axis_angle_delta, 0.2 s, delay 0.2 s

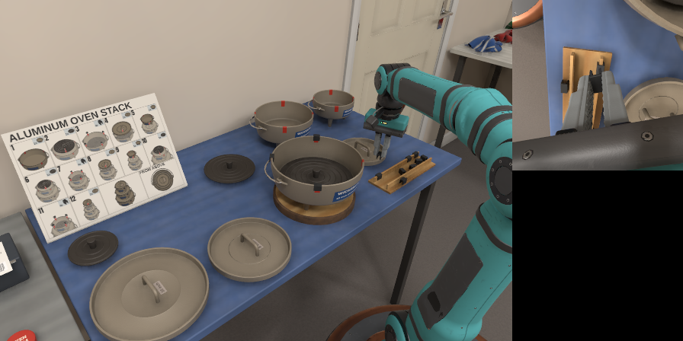R 281 -362 129, 0 -1 -100, 100 -8 0, 12. Camera 154 707 762, 37 -74 -57, -90 -44 -1

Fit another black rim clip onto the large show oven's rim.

position: 2.9 8.8 5.6; rotation: 0.01 -0.01 1.00 23.1; gripper: 0.0
